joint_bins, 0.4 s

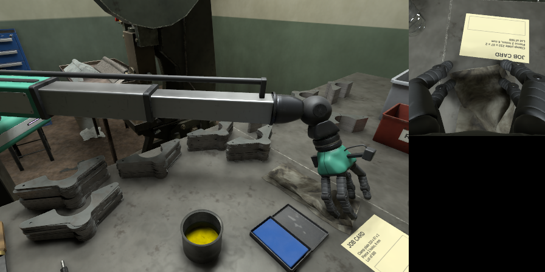R joints 0 281 281 -26 -64 137, 1200 -100 787, 44 -40 -81, -66 -75 2, 78, tips 18 -47 147, 18 47 147, -18 47 147, -18 -48 147. Torso joints 655. Camera 899 -538 1220, -12 85 -52, 99 14 -1

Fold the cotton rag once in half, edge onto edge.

129 126 126 129 130 128 158 128 128 128 128 128 128 128 128 128 128 128 128 128
